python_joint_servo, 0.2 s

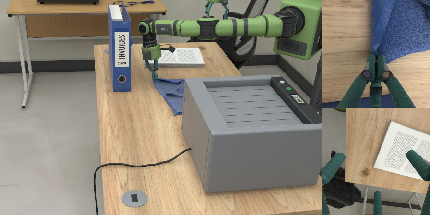R joints 118 1 -106 73 -58 85 -114, 474 54 225, 0 0 -100, 0 100 0, 102. L joints 85 42 -98 40 97 -93 71, 537 430 36, -21 -3 -98, -94 28 19, 5. Torso joints 598. Camera -484 1851 839, 50 -72 -48, -81 -58 4
right.servo_j([2.066, 0.021, -1.849, 1.273, -1.020, 1.488, -1.984])
right.gripper.move(0.102)
left.servo_j([1.491, 0.736, -1.704, 0.693, 1.695, -1.620, 1.244])
left.gripper.move(0.005)
torso.move(0.598)

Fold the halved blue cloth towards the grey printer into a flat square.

right.servo_j([2.066, 0.021, -1.849, 1.274, -1.020, 1.488, -1.982])
left.servo_j([1.475, 0.707, -1.702, 0.637, 1.690, -1.609, 1.216])
left.gripper.move(0.002)
